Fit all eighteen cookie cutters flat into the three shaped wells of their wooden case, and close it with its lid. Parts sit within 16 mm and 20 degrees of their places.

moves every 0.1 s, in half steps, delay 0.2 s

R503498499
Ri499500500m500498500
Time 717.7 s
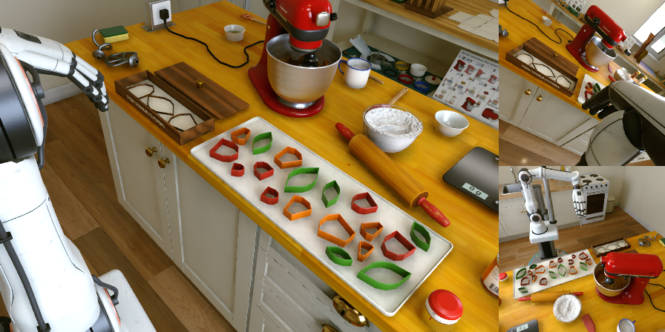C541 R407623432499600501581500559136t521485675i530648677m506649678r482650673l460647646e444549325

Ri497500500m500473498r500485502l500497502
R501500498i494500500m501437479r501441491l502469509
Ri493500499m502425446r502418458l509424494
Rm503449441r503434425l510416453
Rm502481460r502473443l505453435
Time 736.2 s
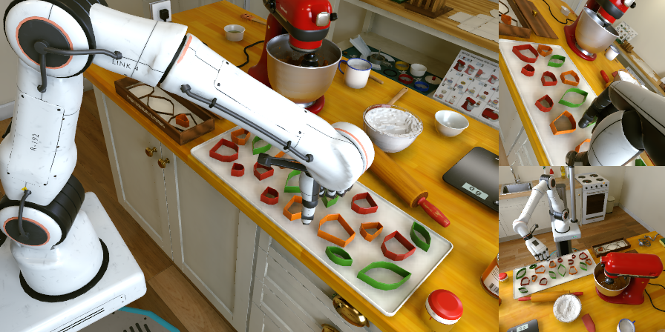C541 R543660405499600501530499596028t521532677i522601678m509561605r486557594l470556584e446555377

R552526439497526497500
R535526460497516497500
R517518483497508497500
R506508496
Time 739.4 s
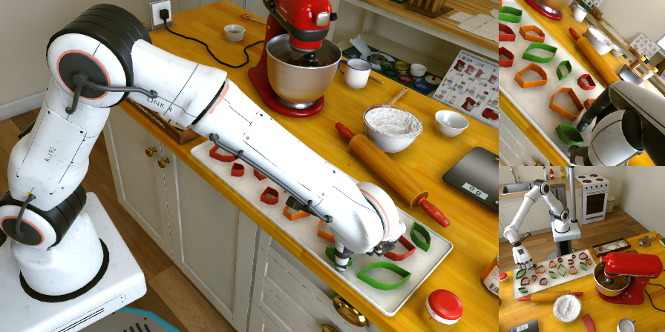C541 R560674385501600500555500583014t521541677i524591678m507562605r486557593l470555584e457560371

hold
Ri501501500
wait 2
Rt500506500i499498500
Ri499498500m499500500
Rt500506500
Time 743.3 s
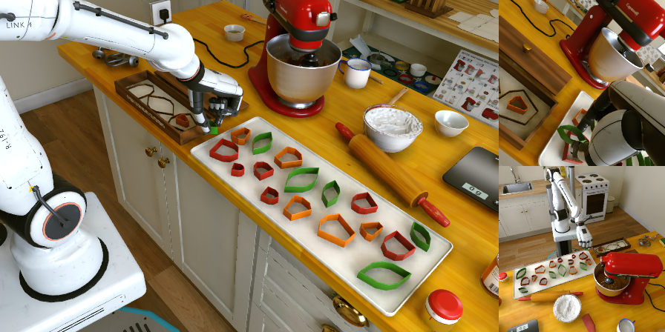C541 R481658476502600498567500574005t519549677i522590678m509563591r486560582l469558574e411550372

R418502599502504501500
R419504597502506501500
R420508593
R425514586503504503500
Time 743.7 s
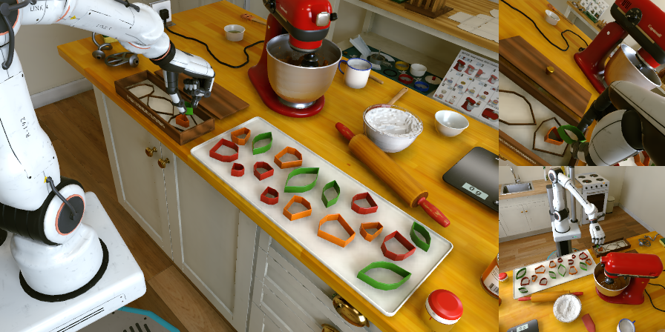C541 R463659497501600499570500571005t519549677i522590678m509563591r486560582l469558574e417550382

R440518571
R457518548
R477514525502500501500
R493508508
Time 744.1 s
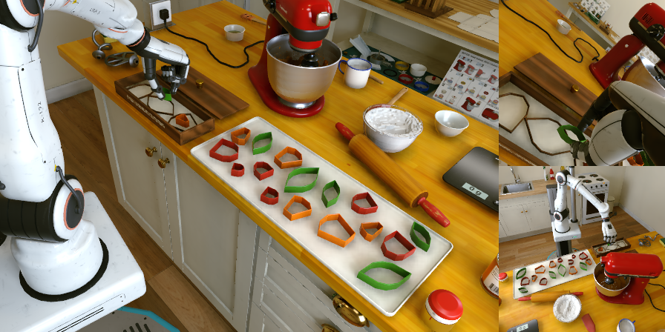C541 R447662516501600499573500569005t519549677i522590678m509563591r486560582l469558574e418552399

hold
hold
hold
hold
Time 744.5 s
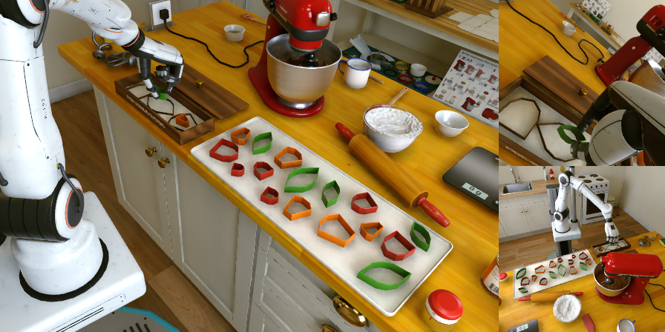C541 R443664520500600499573500569005t519549677i522590678m509563591r486560582l469558574e417553403

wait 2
R501498496
hold
R501498496
hold
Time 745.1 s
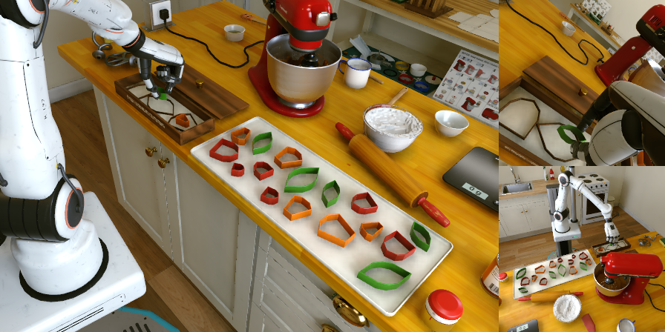C541 R443664519500600499573500569005t519549677i522590678m509563591r486560582l469558574e417553402

hold
R499498497503508503500
R497498497506514507500
R498500495505510504500
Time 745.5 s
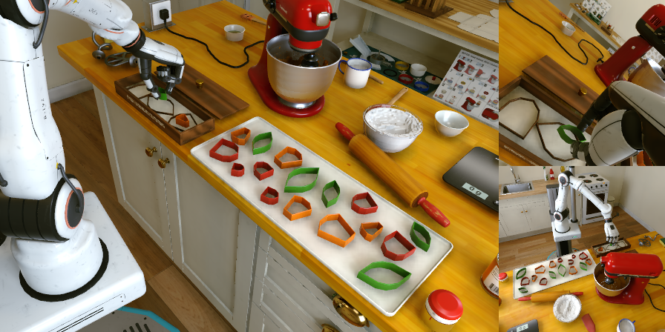C541 R444664519500600500573500568005t519549677i522590678m509563591r486560582l469558574e417553402

R500504496
R501510498
R501518498
R501522498
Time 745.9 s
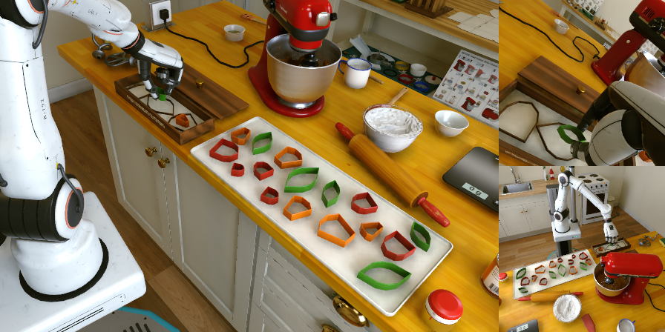C541 R443665519497600503577501563005t519549677i522590678m509563591r486560582l469558574e417552402

R499524497
R499522497
R501520496
R501512498
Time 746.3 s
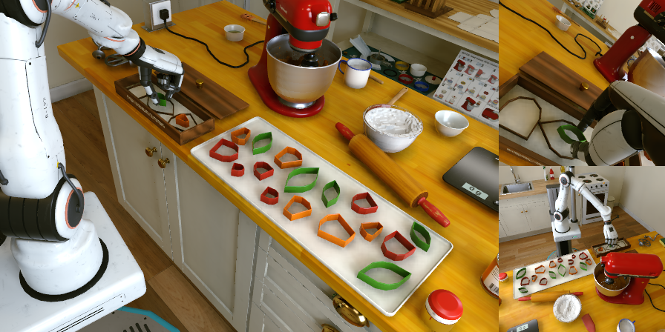C541 R443670519497600502577501564005t519549677i522590678m509563591r486560582l469558574e417553404

R501504498
R501500498
hold
hold
Rt500503499i500497499
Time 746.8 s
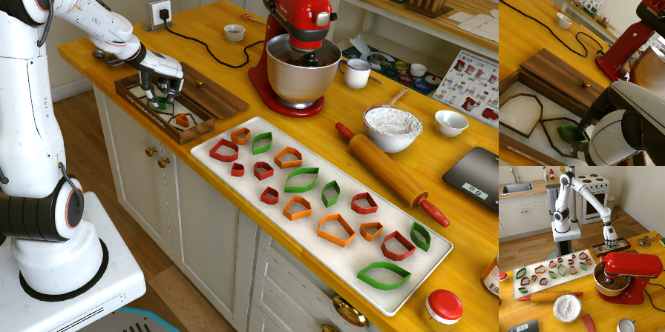C541 R443672519497600502577501563005t519549677i522590678m509563591r486560582l469558574e417554406

R499500497t499500500i500500501
Rt500499500i500501500
R501496498t500498500i500502500
R501484498t500497500i500502499
R501470498t500497500i500503500
R504458495t502488500i500509500m500500503r500499503l500499502
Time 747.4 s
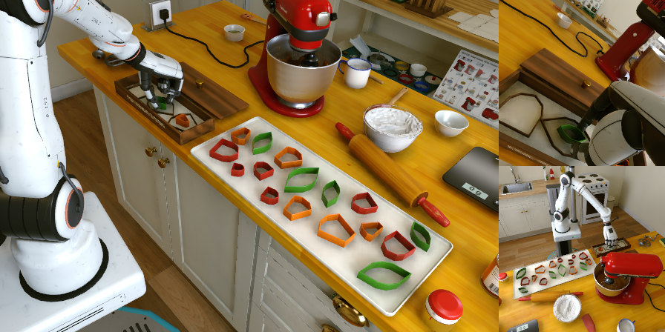C541 R443672519497600502577501563008t519548677i522591678m509563591r486560582l469558574e417554406

R513452490499502502500i499507500m500496506r500500505l501496504
R531458476499504502500i499503500m499498510r500499506l501498507
R552470461500506500500i500499500m499500509r500500505
R575484442500510500500m500500504l501500503
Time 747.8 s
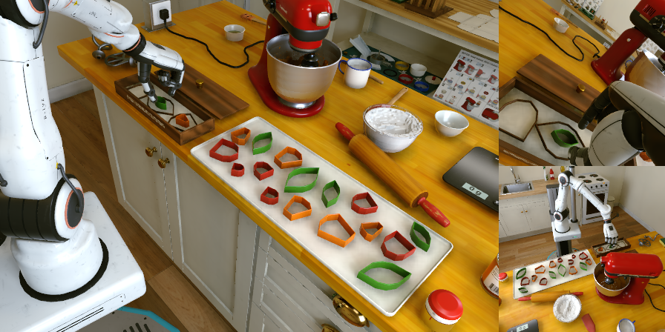C541 R444664518497600502578501563021t520538677i522599678m509562595r486559585l469556576e417552401

R589492432500512500500m500501503r500500503l501500503
R598498427498512499500m500501503
R600498426499512497500r500499502l500500502
R598498427499514497500i499499500r500499502
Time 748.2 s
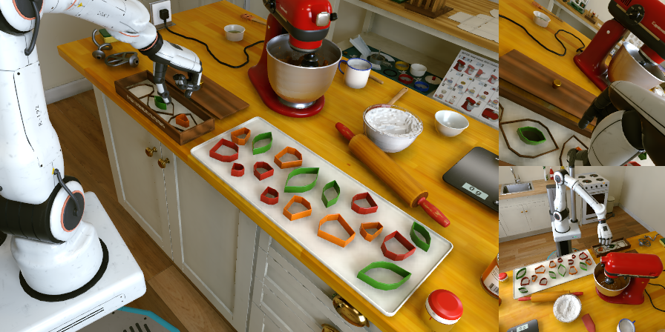C541 R459660507497600503582501558023t521535677i522599678m509561603r486559590l470555582e419551392

R597498424499514497500l500500501
R599500423499514497500r500499501
R599500425499512497500r500499501
R599498425497512497500
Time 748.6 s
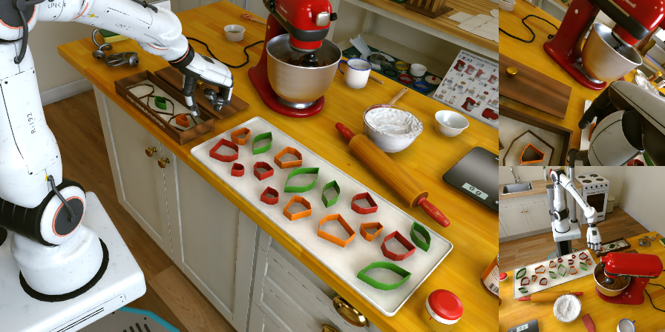C541 R481660492497600503587501550023t521535677i521599678m509562605r486558593l470555584e419550386

R599498425497514497500
R600498426499514497500
R601500424499514497500
R599498425499512497500
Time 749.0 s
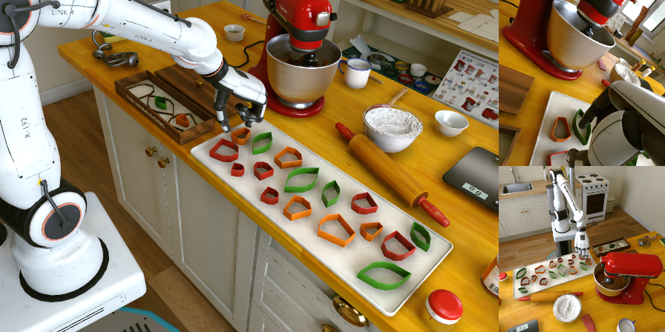C541 R503660476498600503591501542023t521535677i521599678m509562605r486557594l470555584e420550385

R598498427497512497500
R600498426497514497500
R599500425499514497500
R599500425499514497500
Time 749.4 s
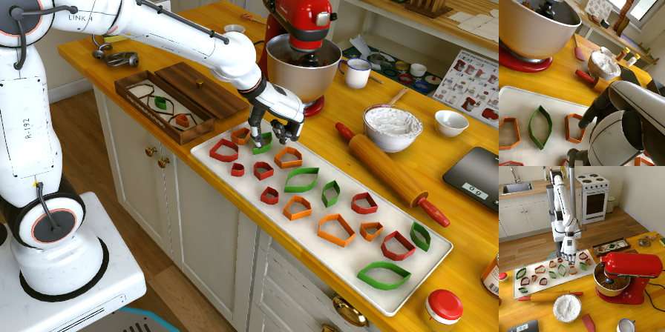C541 R525660461498600503594501533023t521535677i521599678m509562605r486557594l470555584e425550386

R599500425497514497500
R600500426497512497500
R599498425497512497500
R599498425497514497500
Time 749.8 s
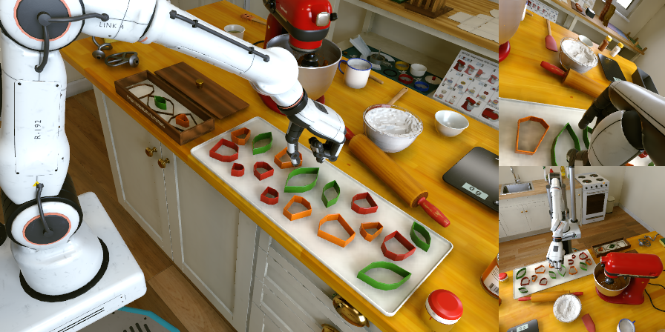C541 R547660445498600502597502523023t521535677i521599678m509562605r486557594l470555584e435552389

R598500427500514496500
R598500427500512496500
R599500425497512497500
R600502426497514497500
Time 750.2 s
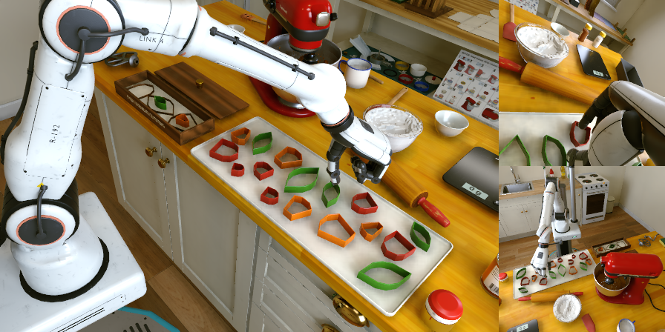C541 R569660429498600502599502514023t521535677i521599678m509562605r486557594l470555584e449556389

R595508428499514497500
R589516432499512497500
R583524438498510495500
R561526455498508495500
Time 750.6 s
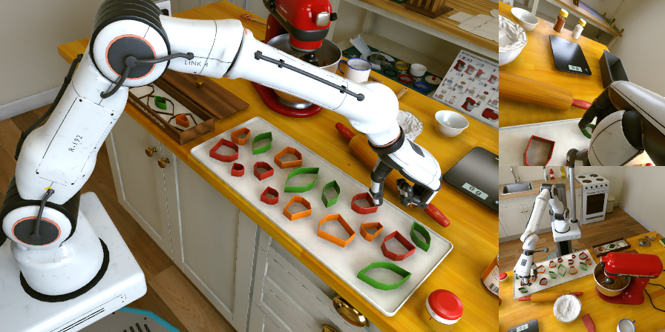C541 R591661414498600501600502505023t521535677i521599678m509561605r486557594l470555584e464564388

R536524474
R518516488499504497500
R505508498
hold
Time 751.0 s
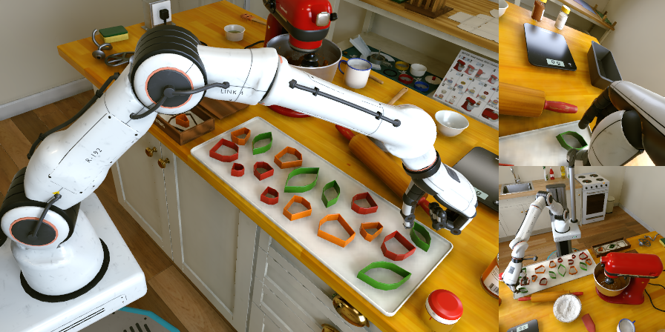C541 R605667404498600501600502499023t521535677i521599678m509561605r486557594l470555585e475573386

R497500501499500497500
hold
hold
hold
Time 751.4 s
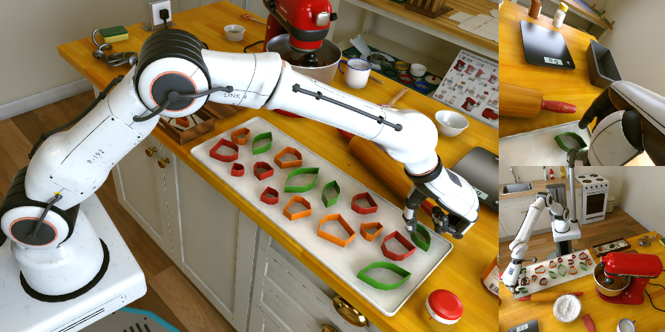C541 R606668403499600501600501498023t521535677i521599678m509561605r486557594l470555585e476574386

hold
R497498503
hold
R496496500
hold
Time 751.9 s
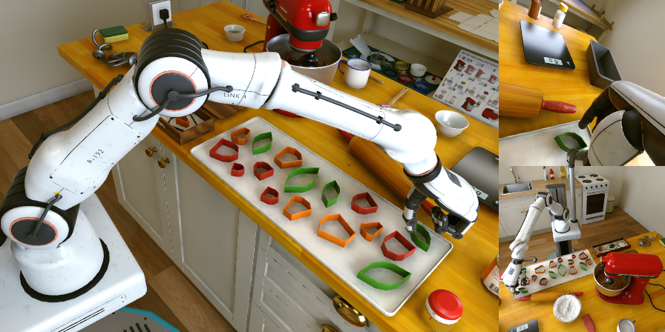C541 R606668403500600501600500498023t521535677i521599678m509562605r486557594l470555585e476573386

hold
hold
R498498499498500499500
R499498497
R499500497
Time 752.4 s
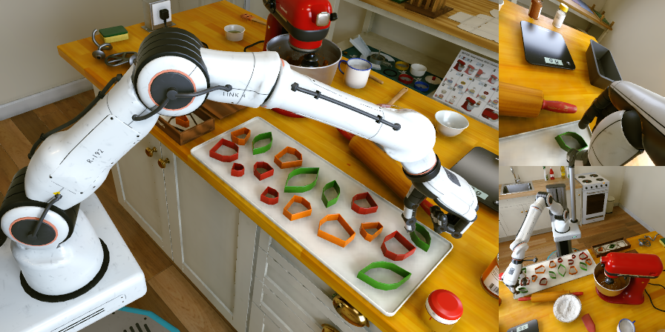C541 R606668403500600500600500498023t521535677i521599678m509561605r486557594l470555585e476573386

R498504499
R498508499
R497512501
R498516499
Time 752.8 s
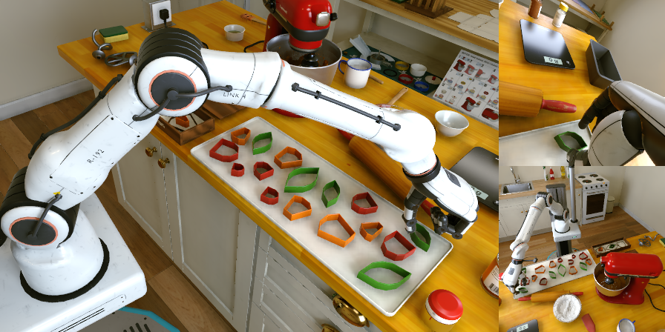C541 R606668403500600500600500498023t521535677i521599678m509562605r486557594l470555585e476573386

R498516499
R498510499
R496504500
hold
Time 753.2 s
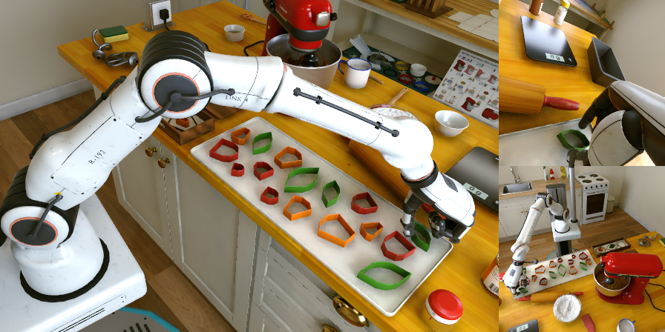C541 R606672403500600500600500498023t521535677i521599678m509561605r486557594l470555585e477574386

hold
hold
Rt501505500i500496500
hold
Rt500504500i500496500
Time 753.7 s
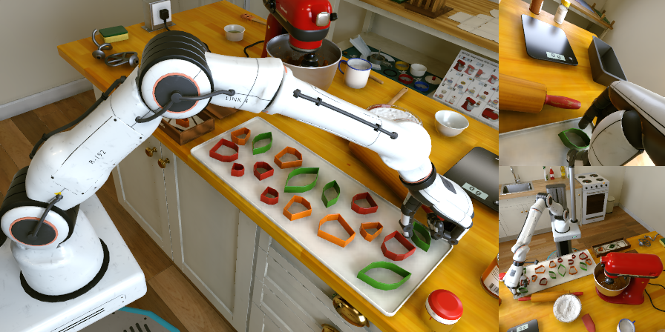C541 R606673403500600500600500498023t521535677i521599678m509561605r486557594l470555585e477574386

Rt500504500i500496500
Rt500504500i500496500
Rt500499500i500499500
Rt500503499i500496499m500500499r500500498l500500499
Rt500505498i500494498m500499495r500500496l501501496
R498496499r500500496
R498490499t501506499m500500495r500500496l501501496
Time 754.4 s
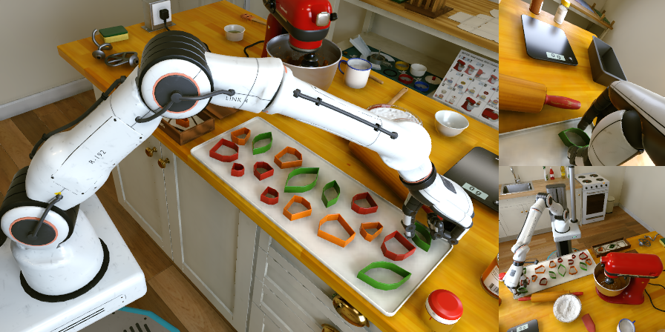C541 R606673403500600500600500498016t521540677i522594678m509562605r486557593l470555584e477574386

R498476499i501495499m500500495r500500496l501501497
R497460501r500500496l500501497
R486448509500498500500t500506499m500500496r500501496l500501497
R470446522
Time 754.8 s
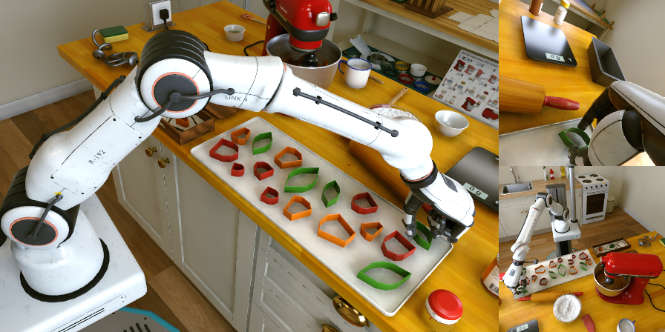C541 R606671403500600500600500498015t522541676i521593678m509561598r486557588l470557579e476574386

R448454538500496500500m500501497r499501497l500501497
R424470556500492500500
R408484569499490502500m500502498r499502498
R400492574499490502500
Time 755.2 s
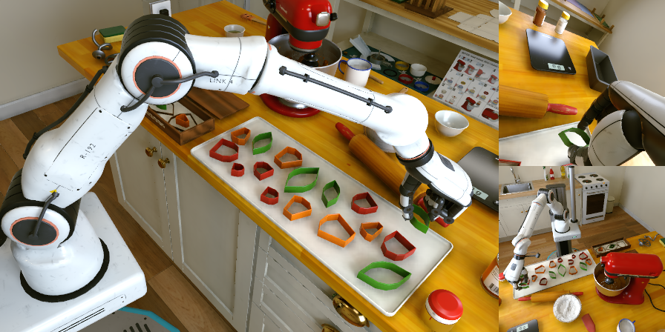C541 R600660407500600500600500500015t521541676i522594678m509562594r486558584l470558575e469568387

R399496576499490502500
R397498575499490502500
R397500575501490503500
R397500575501488503500
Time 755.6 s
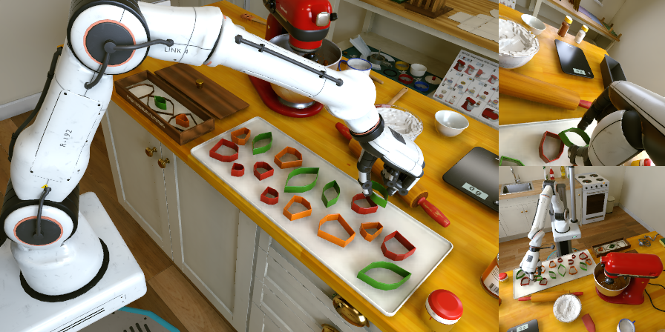C541 R579658423501600499600499507015t521541676i522594678m509563592r485560582l469558574e453558389

R397498575500488504500
R396498577500490504500
R399498576501490503500
R397500575501490503500
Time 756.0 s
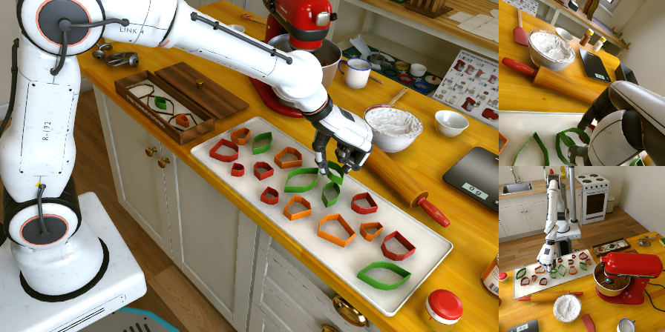C541 R556658439502600499599498515015t521541676i522594678m509563592r485560582l469558574e439553389

R397500575500490504500
R397500575500490504500
R397500575501490503500
R396500577501488503500
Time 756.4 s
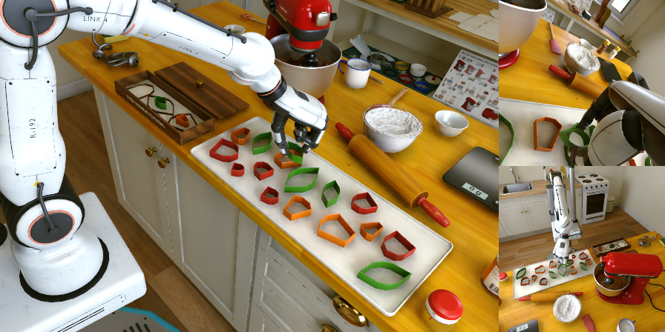C541 R534658455502600499597498522015t521541676i522594678m509563592r485560582l469558574e428551388

R398500578500488504500
R399500576500490504500
R399500576501490503500
R396500577501488503500
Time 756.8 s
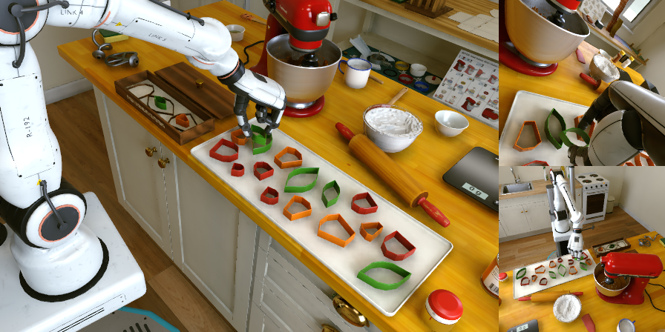C541 R511658472502600499595499530015t521541676i522594678m509563592r485560582l469558574e422550386

R397500575500488504500
R399500576502490505500
R399500576503490503500
R396500577501488503500
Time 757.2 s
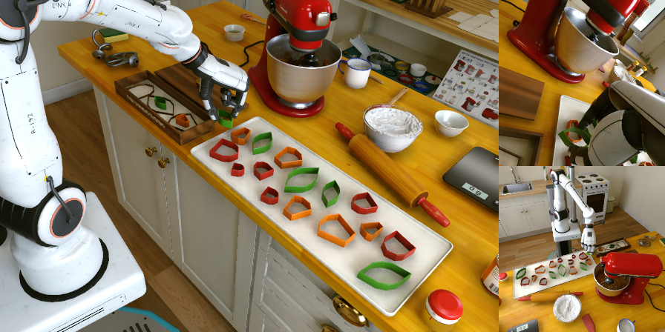C541 R488658488502600499593499537015t521541676i522594678m509563592r485560582l469558574e420550388

R396500577501488503500
R396504577501490503500
R402508573501490503500
R408514569500490504500
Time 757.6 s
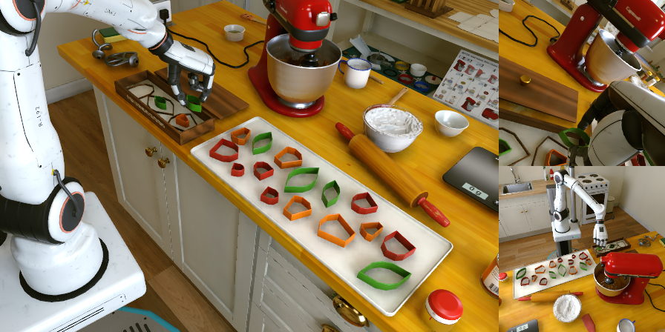C541 R466658504502600500590499544016t521541676i522594678m509563592r485560582l469558574e419551395

R421518557500490504500
R445520541
R470516522
R487510510504498501500
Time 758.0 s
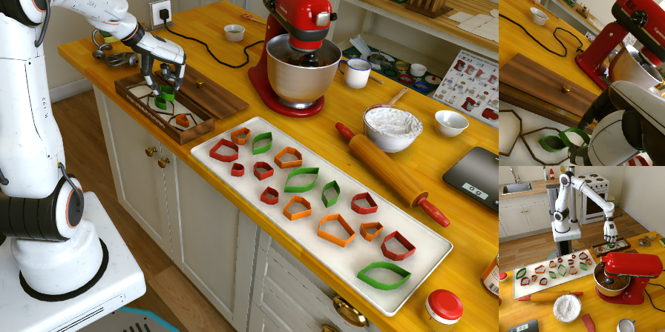C541 R446661519501600499586499550016t521541676i522594678m509563592r485560582l469558574e417554406

hold
hold
R501498498
hold
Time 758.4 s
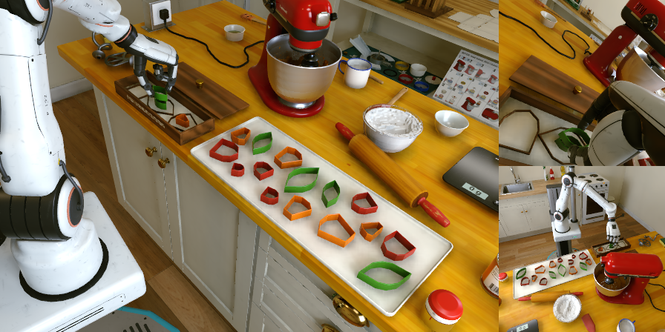C541 R441664522501600500586499552016t521541676i522594678m509563592r485560582l469558574e416555409

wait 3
R501498496
hold
R501498496
hold
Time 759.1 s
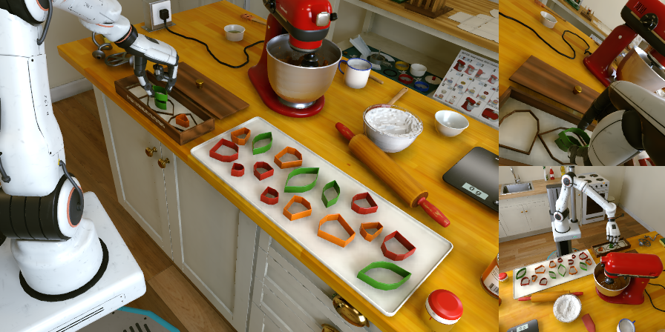C541 R441664522500600500586499552015t521541676i522594678m509563592r485560582l469558574e416555408

hold
R499498497497500501500
R499500497497500503500t501506498
hold
R500504496
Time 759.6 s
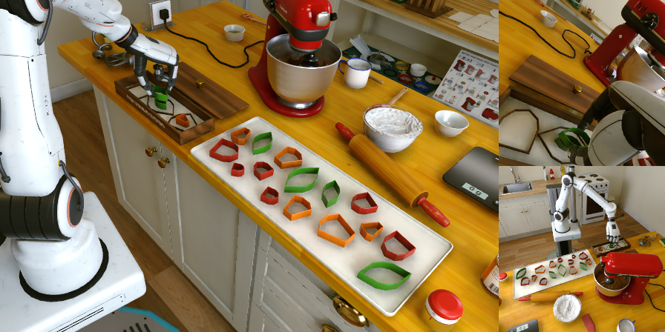C541 R441664522500600499586500552015t521541676i522594678m509563592r485560582l469558574e416555409

R500510496
R499516497
R501520498500502500500
R501522498
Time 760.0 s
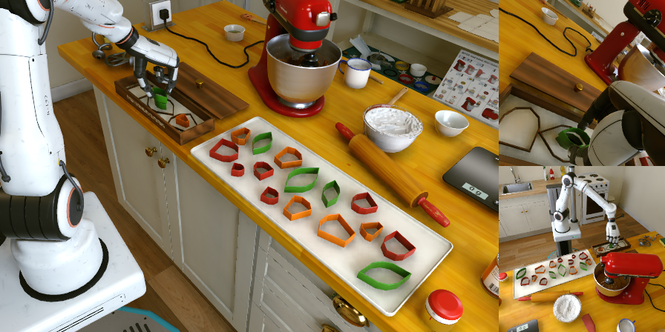C541 R441666522499600499586501551015t522542676i522594678m509563592r485560582l469558574e416555409

R499522497
R499518497
R501512498
R501506498
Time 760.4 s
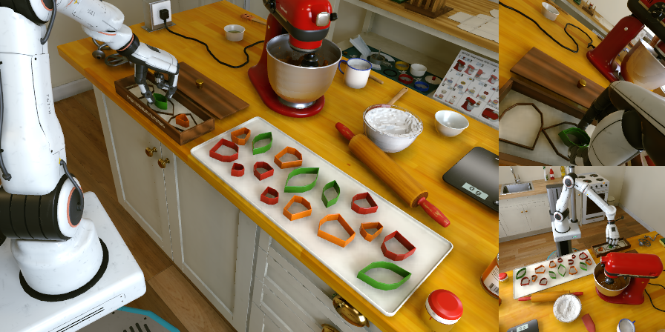C541 R441671522499600498586502551015t522542676i522594678m509563592r485560582l469558574e416556412

hold
hold
Rt501503500i500497500
R501502498t500499500i500499500
R501500498i500501500
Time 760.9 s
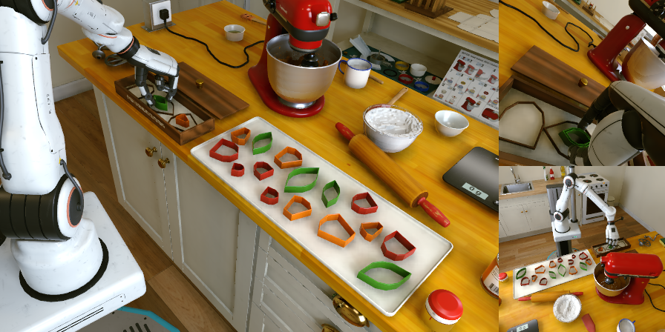C541 R441672522499600499586501551015t522542676i522594678m509563592r485560582l469558574e416556413

R501496498t500499500i500502500
R501484498t500498500i500503500
R501470498t500497500i500503500
R504456495500502500500t500493500i500505500m500500503r500498503l501498503
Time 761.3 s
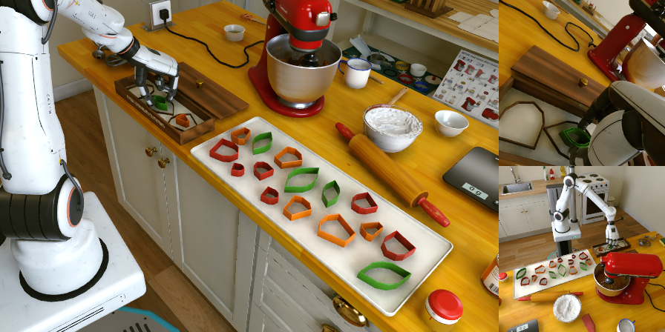C541 R441672522499600499586501551018t521540676i522595678m509563592r485560582l469558574e416556413

R511450489t500494500m500499508r501496505l501497504
R529456475500504500500t500495500m500498510r500498509l501498508
R551470458500508500500m499499508
R575482442500512500500r500501505l500501504
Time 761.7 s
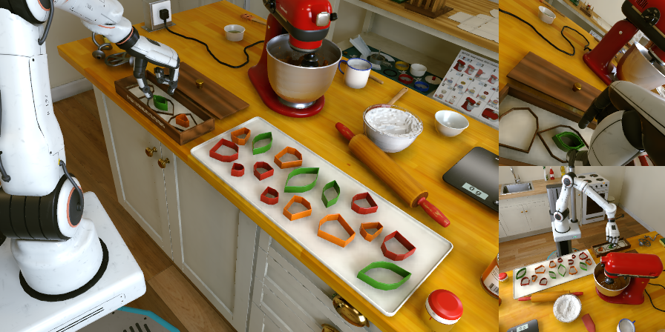C541 R442664521499600499587501550027t521534676i522600678m509563596r486557585l470556577e416555408

R590492430500516500500m500500503l500500502
R597498424500516500500r500500502l500500502
R597498424498516499500
R598498423499518497500
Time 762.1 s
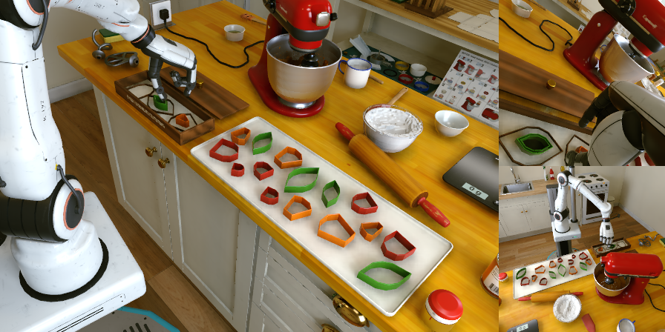C541 R458660510499600499591501542029t521531676i522602678m509561604r486557592l470556583e419552399

R598498423499518497500
R596498422499516497500
R598498423499516497500
R598500423499518497500
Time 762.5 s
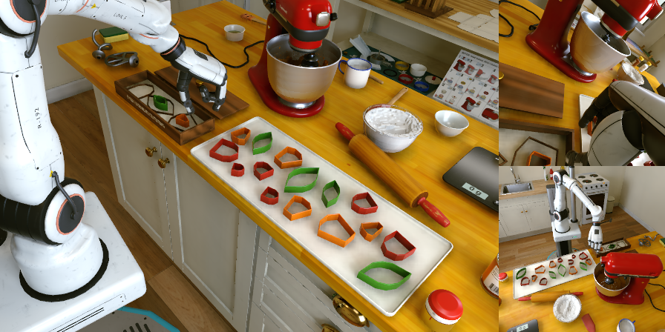C541 R479660494498600500595502531029t521531676i522602678m509561605r486557594l469556585e420550392

R599500423499516497500
R598500423499516497500
R598498423499518497500
R598498423500518496500
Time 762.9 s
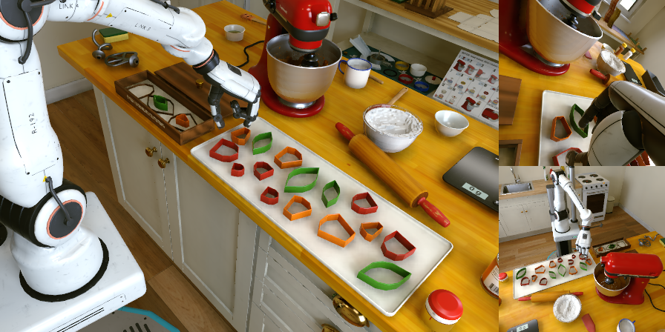C541 R501660477498600500598502519029t521531676i522602678m509561605r486557594l469556585e422550388

R600500421500516496500
R598498423499516497500
R598500423499518497500
R599502423500518496500
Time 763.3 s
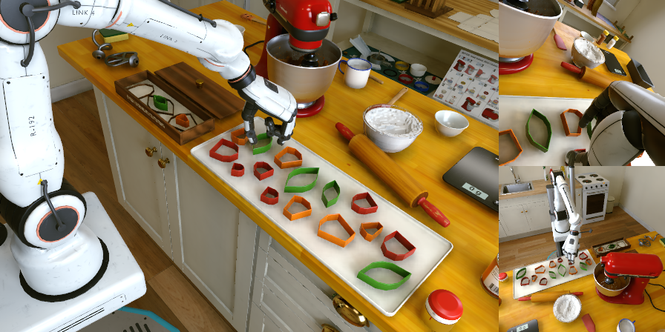C541 R523660461498600501600502507029t521531676i522602678m509561605r486557594l469556585e426551388

R597508424498516495500
R591516428497516497500
R582522434499514497500
R562526452500510496500
